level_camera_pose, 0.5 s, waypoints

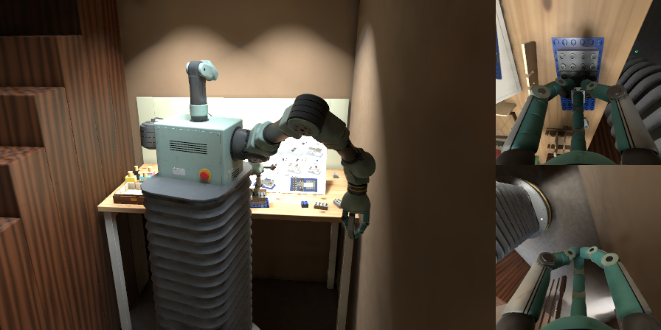R 336 642 1095, 0 100 0, 53 0 -85, 0, tips 0 -5 146, 6 7 147, -8 6 147. L 22 738 1671, 0 100 0, 51 0 -86, 12, tips 0 13 147, 13 -8 147, -12 -7 147. Base. Camera 810, 0 34 94, 100 1 0
R584660524500600500553500415000t500500500i500500500m500500500 L506684668500600500551500414012t500500500i500500500m500500500 B500500500

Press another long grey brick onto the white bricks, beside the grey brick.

Rt500503499i496497497m504498498 L507685668500600500551500414000t500489498i488507497m512507497
